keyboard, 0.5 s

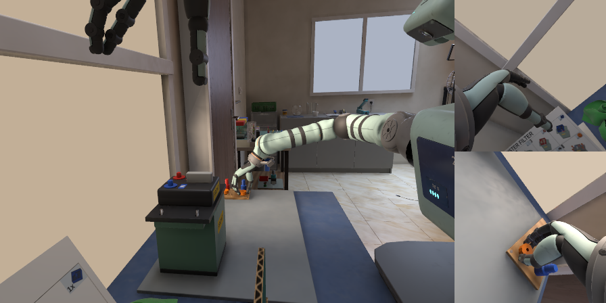R 46 379 995, 0 100 0, -100 0 -2, 19, tips 13 23 104, 20 54 105, 5 54 106. L -71 -32 277, -34 94 5, 93 34 -14, 81, tips 13 10 103, 18 -89 104, 3 -90 105. Base. Camera 413, -1 22 98, 100 4 0

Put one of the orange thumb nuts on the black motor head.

R> a18 r65 s62 q5 x15 thumb 0 1 0 index 0 -2 0 middle -1 -1 -1
